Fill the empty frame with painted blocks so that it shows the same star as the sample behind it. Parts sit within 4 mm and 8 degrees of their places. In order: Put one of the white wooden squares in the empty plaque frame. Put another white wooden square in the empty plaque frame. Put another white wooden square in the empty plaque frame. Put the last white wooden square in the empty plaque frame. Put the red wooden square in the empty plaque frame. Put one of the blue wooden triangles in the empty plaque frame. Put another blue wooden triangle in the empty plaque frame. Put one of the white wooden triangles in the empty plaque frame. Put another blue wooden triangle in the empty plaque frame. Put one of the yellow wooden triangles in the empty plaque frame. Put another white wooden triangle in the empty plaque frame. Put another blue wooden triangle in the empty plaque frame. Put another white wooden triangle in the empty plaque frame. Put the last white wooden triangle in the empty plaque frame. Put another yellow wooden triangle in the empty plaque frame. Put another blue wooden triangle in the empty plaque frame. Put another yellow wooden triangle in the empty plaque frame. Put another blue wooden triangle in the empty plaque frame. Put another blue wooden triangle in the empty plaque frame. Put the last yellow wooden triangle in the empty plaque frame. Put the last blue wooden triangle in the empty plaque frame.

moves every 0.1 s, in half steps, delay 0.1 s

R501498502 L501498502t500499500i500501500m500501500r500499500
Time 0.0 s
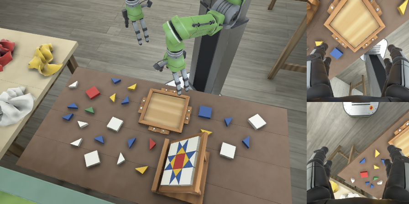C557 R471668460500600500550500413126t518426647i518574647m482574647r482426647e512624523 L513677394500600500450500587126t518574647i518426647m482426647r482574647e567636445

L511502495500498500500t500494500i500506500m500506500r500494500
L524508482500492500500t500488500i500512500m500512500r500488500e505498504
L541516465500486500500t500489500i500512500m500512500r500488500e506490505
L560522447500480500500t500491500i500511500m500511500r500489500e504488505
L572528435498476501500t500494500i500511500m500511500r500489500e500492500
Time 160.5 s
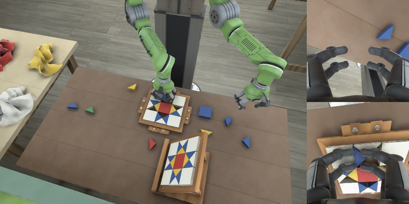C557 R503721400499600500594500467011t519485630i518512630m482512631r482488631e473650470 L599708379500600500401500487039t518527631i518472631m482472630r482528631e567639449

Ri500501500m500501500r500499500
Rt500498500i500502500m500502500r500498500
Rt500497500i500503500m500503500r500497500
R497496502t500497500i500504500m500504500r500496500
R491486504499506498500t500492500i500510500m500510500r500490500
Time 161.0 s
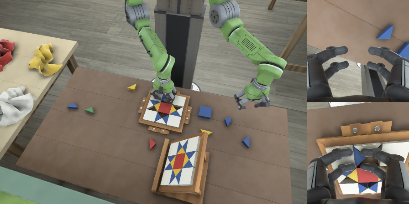C557 R503722400499600500594501467015t519482630i518514631m482514631r482486631e473650470 L599708379500600500401500487039t518527631i518472631m482472630r482528631e567639449

R481474509499512498500t500489501i500514500m500514499r500487499
R461470521500520500500t500492501
R439474532500530500500i500507500m500507500
R425482537500534500500
R419490539501536502500t499500499
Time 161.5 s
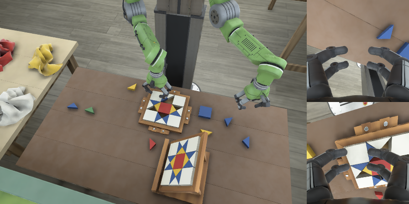C557 R495716403500600499589499454039t519472631i518527631m482527630r482473630e470650477 L599708379500600500401500487039t518527631i518472631m482472630r482528631e567639449

R418492540501536502500
R419494539501538502500
R421492540501538502500
R424490538501536502500
R431494535501532502500
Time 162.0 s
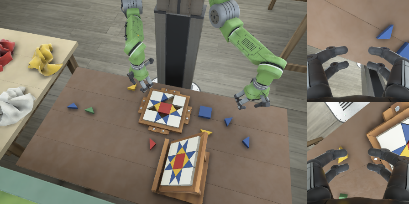C557 R472713415501600500566500425040t518472630i518528631m482528631r482472630e466650490 L599708379500600500401500487039t518527631i518472631m482472630r482528631e567639449

R442500530501526502500
R462510520500518503500
R481516509498510501500
R494512505
hold
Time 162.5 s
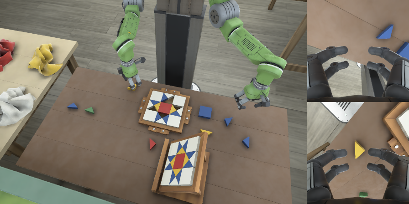C557 R462715420501600500552499414040t518472630i518528631m482528631r482472630e468650496 L599708379500600500401500487039t518527631i518472631m482472630r482528631e567639449

hold
hold
R500514500t500506500i500495500m500495500r500505500
R500530500
R500540500i500495500m500495500r500505500
R498540501i500495500m500495500r500505500
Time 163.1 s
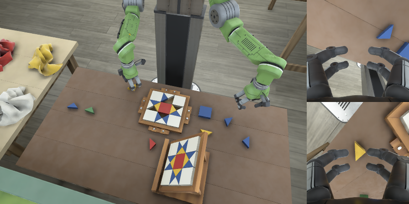C557 R461718420500600500552500414035t518475630i518526631m482526631r482474630e468650496 L599708379500600500401500487039t518527631i518472631m482472630r482528631e567639449

R500528503i500495500m500495500r500505500
R500512503t500502500i500495500m500495500r500505500
Rt500503500i500495500m500495500r500505500
R500500503t500504500i500495500m500495500r500505500
Rt500504500i500495500m500495500r500505500
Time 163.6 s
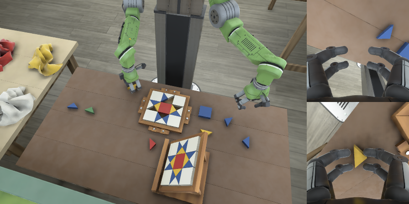C557 R461725419500600500552500414022t518480630i518518631m482518631r482482630e468651496 L599708379500600500401500487039t518527631i518472631m482472630r482528631e567639449

Rt500504500i500495500m500495500r500505500
Rt500504500i500495500m500495500r500505500
Rt500504500i500495500m500495500r500505500
Rt500504500i500495500m500495500r500505500
Rt500500499i500497498m500497498r500503498
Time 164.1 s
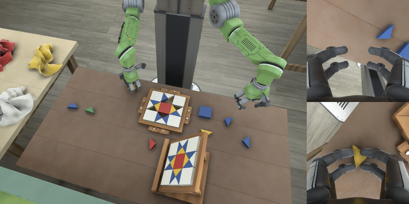C557 R461725419500600500552500414011t518485631i518512631m482512631r482488631e468651496 L599708379500600500401500487039t518527631i518472631m482472630r482528631e567639449

Rt500503498i500494496m500494496r500506496
Rt501505496i500491493m500490493r500510493
Ri500490494
hold
R501498502
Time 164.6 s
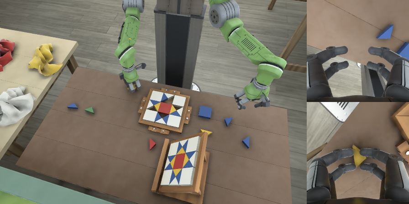C557 R461725419500600500552500414010t519485631i518511631m482511631r482487631e468651496 L599708379500600500401500487039t518527631i518472631m482472630r482528631e567639449

R501486502500498500500
R501472502500494500500
R504468499500482500500
R508470494500470500500
R516474491500464500500
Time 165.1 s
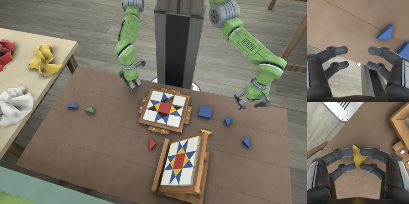C557 R462721419500600500555500416010t519485631i518511631m482511631r482487631e468650496 L599708379500600500401500487039t518527631i518472631m482472630r482528631e567639449

R520476490501462502500
R523480488501462502500
R525484487500462500500
R527488486500462497500
R527490486500462497500e499492481
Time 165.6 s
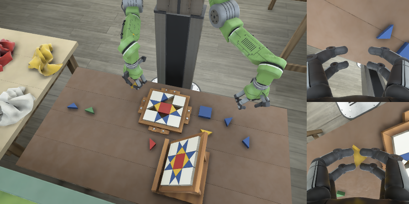C557 R467715416499600500581501442010t519485631i518511631m482511631r482487631e467650493 L599708379500600500401500487039t518527631i518472631m482472630r482528631e567639449

R527492486500462500500
R529494486500462500500
R528496484500462500500
R528496484499462498500
R529496486499462498500
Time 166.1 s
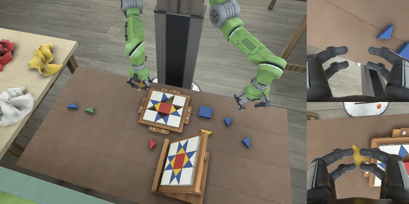C557 R475713412499600500597501474010t519485631i518511631m482511631r482487631e467649488 L599708379500600500401500487039t518527631i518472631m482472630r482528631e567638449

R529498486500462500500
R527498486500462500500
R527498486500464500500
R528498484499464498500
R529500486499462498500
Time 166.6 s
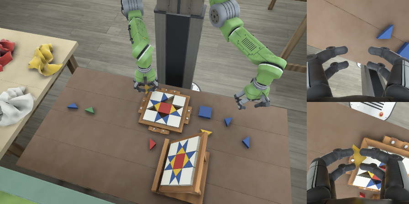C557 R483713407499600500600501509010t519485631i518511631m482511631r482487631e467649483 L599708379500600500401500487039t518527631i518472631m482472630r482528631e567638449

R528498484499462498500
R528498487500462500500
R527498486500462500500
R528500487500462500500
R528498484499462498500
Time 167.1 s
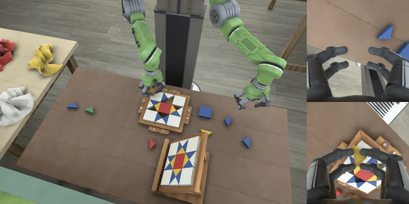C557 R490713403500600500592500539010t519485631i518511631m482511631r482487631e469648477 L599708379500600500401500487039t518527631i518472631m482472630r482528631e567638449

R529498486499462498500
R529500486500462500500
R527500486500462500500
R527500486500462500500
R527502486500464500500i501490494m501491494r501511493
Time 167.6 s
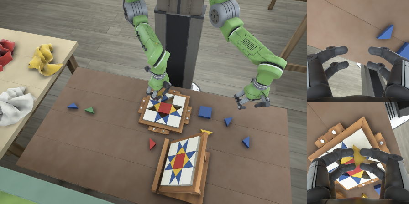C557 R498713398500600500570500571010t519485631i518511631m482511631r482487631e472647471 L599708379500600500401500487039t518527631i518472631m482472630r482528631e567638449

R528504484499464498500i501490494m501491494r501511493
R527506486499462498500t499505497i501490495m501491495r501511494
R521508492500466500500i501490495m501491495r501511494
R517510493500472500500i501490495m501491495r501511494
R509512496499482498500i501490494m501491494r501511493
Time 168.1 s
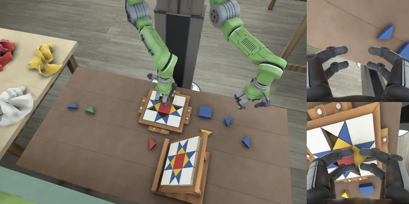C557 R505714394499600500542500591010t518485631i518511631m482511631r482487631e475646465 L599708379500600500401500487039t518527631i518472631m482472630r482528631e567638449

R503512498499488498500i501490494m501491494r501511493
R500508503i501490494m501491494r501511493
Ri501490494m501491495r501511494
Ri501490494m501491495r501511494
Ri501490494m501491495r501511494
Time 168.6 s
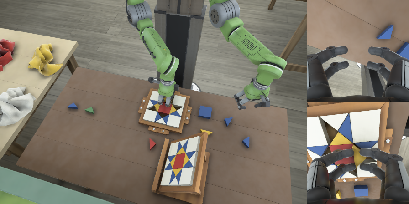C557 R507717393500600500533500594010t518485631i518511631m482511631r482487631e476646464 L599708379500600500401500487039t518527631i518472631m482472630r482528631e567638449

Ri501490494m501491495r501511494
R500502503i501490494m501491495r501511494
R500506503i501490494m501491495r501511494
R500510503i501490494m501491495r501511494
R500510503i501490494m501491495r501511494
R498510501i501490494m501491495r501511494
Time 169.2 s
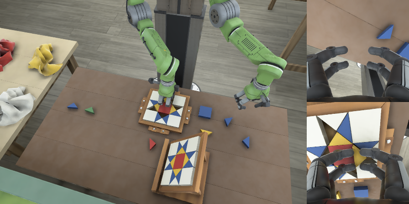C557 R507719393500600500533500594010t518485631i518511631m482511631r482487631e476646464 L599708379500600500401500487039t518527631i518472631m482472630r482528631e567638449

R498508501i501490494m501491495r501511494
R497508502500498500500i501490494m501491495r501511494
R497508502i501490494m501491495r501511494
R498506501i501490494m501491495r501511493
Ri501490494m501491495r501511493
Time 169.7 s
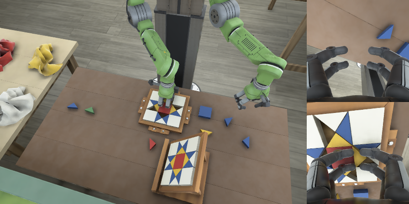C557 R507721393500600500532500595010t518485630i518511631m482511631r482487631e476646463 L599708379500600500401500487039t518527631i518472631m482472630r482528631e567638449

Ri501490494m501491495r501511493
Ri501490494m501491495r501511494
Rt500504498i501492495m501493496r501509495
Rt500501500i500497499m500498499r500503499
R498500504t500499500i500501500m500501500r500499500
Rt500498500
R498500501t500497500i500503500m500503500r500497500
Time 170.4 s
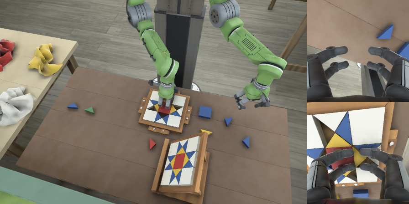C557 R507722393500600500532500595010t518485631i518511631m482511631r482487631e476646463 L599708379500600500401500487039t518527631i518472631m482472630r482528631e567638449

Rt500495500i500507500m500507500r500495500
R497498502t500491501i500512500m500512500r500490500
R485486503t500489501i500514500m500514500r500487500
R468474501500498500500t500492501
R438466500500496500500
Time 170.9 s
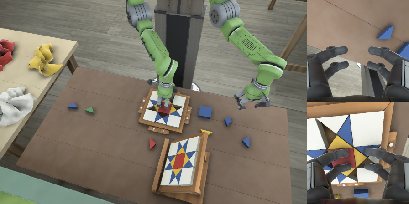C557 R506721393500600500532500595030t518476631i518522631m482522631r482478631e476646464 L599708379500600500401500487039t518527631i518472631m482472630r482528631e567638449

R411464500500494500500
R396466499500494500500t501501499
R390470498500494500500
R389478497501494502500
R389484497500494503500
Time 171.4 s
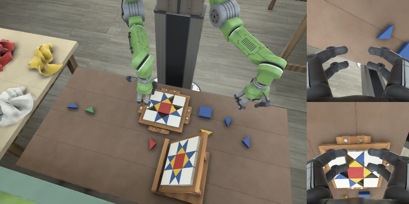C557 R480711393501600500527500596039t519472631i518528631m482528631r482472631e470646469 L599708379500600500401500487039t518527631i518472631m482472630r482528631e567638449

R387490498500494503500
R384496497500494503500
R386502499501494502500
R384504497501494502500
R386504496500492503500
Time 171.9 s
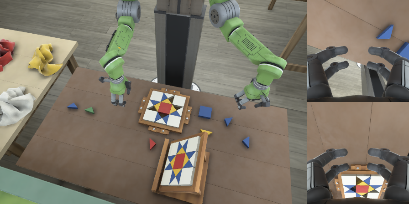C557 R451710392501600500522500598039t519473631i518528631m482528631r482472631e464645468 L599708379500600500401500487039t518527631i518472631m482472630r482528631e567638449

R386504496500492503500
R386504496500494503500
R386504499498494501500
R386502499498494501500
R386500499501494502500
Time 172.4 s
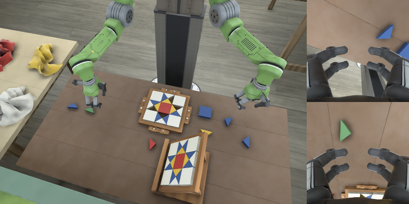C557 R421712391501600500516500599039t519473631i518528631m482528631r482472631e456643461 L599708379500600500401500487039t518527631i518472631m482472630r482528631e567638449

R387500498500494503500
R390502498500494503500
R400504498
R416506500498496501500
R444512501
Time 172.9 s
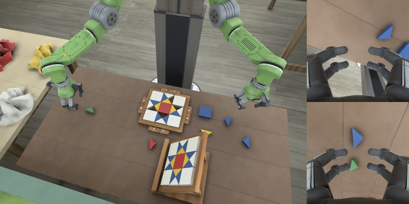C557 R395713390501600500511500599039t519473631i518528631m482528631r482472631e440637451 L598708379500600500401500487039t518527631i518472631m482472630r482528631e567638450

R468514501500498503500
R487508502
hold
hold
hold
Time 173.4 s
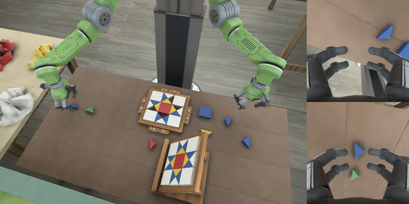C557 R386715390500600500510500600039t519473631i518528631m482528631r482472631e435634447 L598708379500600500401500487039t518527631i518472631m482472630r482528631e567638450

hold
hold
hold
R503500500
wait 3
R501512502t500505500i500494500m500494500r500506500
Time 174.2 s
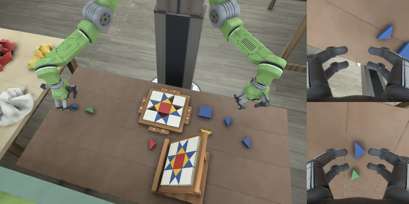C557 R386716390500600500510500600039t519473631i518528631m482528631r482472631e435634447 L598708379500600500401500487039t518527631i518472631m482472630r482528631e567638450

R503528500
R503538500
R501538502t500502500i500494500m500494500r500506500
R501528502i500494500m500495500r500505500
R500514503t500502500i500494500m500494500r500506500
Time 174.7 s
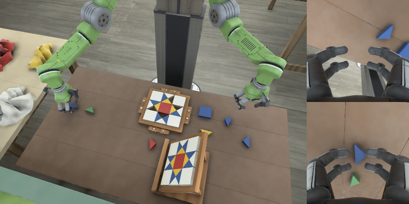C557 R386723390500600500510500600028t519478631i518522631m482522631r482478631e433633445 L598708379500600500401500487039t518527631i518472631m482472630r482528631e567638450

Rt500503500i500494500m500494500r500506500
Rt500504500i500494500m500494500r500506500
Rt500504500i500494500m500494500r500506500
Rt500504500i500494500m500494500r500506500
Rt500504499i500494499m500494499r500506499
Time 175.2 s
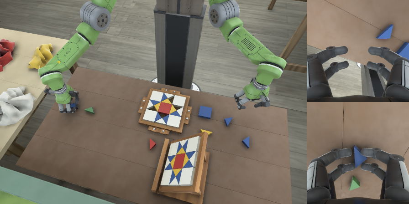C557 R386725390500600500510500600015t519482631i518513631m482513631r482487631e433633445 L598708379500600500401500487039t518527631i518472631m482472630r482528631e567638450

Rt500502499i500499499m500499499r500501499
Ri500495497m500495497r500505497
Rt500504497i500492495m500492495r500508495
Rt500506496i500489493m500489493r500511493
Rm500489494
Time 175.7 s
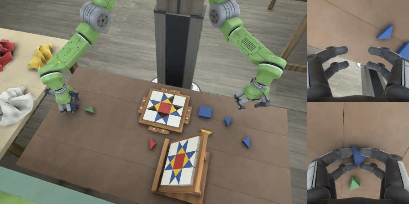C557 R386725390500600500510500600011t519484631i518511631m482511631r482488631e433633445 L598708379500600500401500487039t518527631i518472631m482472630r482528631e567638450

hold
Rr500511494
R501496502
R506478501t499505497
R513460501
R542450499500504500500
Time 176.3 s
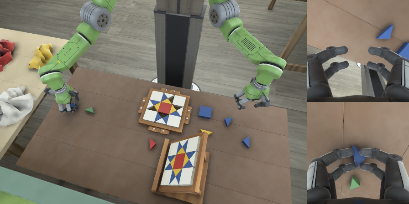C557 R387723390500600500510500600011t519484630i518511631m482511631r482488631e434634445 L598708379500600500401500487039t518527631i518472631m482472630r482528631e567638450

R573450499500506500500
R596458497500508500500
R605468495502508499500
R610478494500508497500
R611486493500508497500
